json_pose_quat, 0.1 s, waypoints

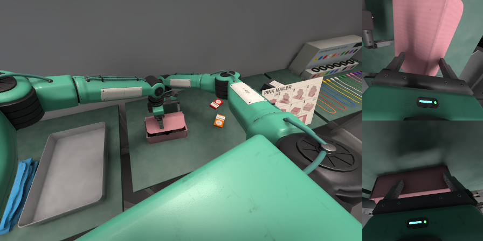R 641 -238 54, -45 13 -88, -27 -96 0, 110. L 549 -145 154, -1 0 -100, -96 26 1, 93. Base. Head -29 52. Camera 123 -39 683, 54 -30 -79, -48 -88 0
{"right": {"position": [0.641, -0.238, 0.054], "rotation": [0.034, -0.961, 0.134, 0.241], "gripper": 0.110}, "left": {"position": [0.549, -0.145, 0.154], "rotation": [0.004, 0.607, -0.795, -0.004], "gripper": 0.093}, "base": [0.000, 0.000, 0.000], "head": [-0.501, 0.900]}

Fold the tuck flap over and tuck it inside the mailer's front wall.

{"right": {"position": [0.640, -0.237, 0.053], "rotation": [0.032, -0.961, 0.129, 0.242]}, "left": {"position": [0.538, -0.141, 0.138], "rotation": [0.001, 0.625, -0.781, 0.000], "gripper": 0.067}, "base": [0.000, 0.000, -0.001], "head": [-0.494, 0.900]}
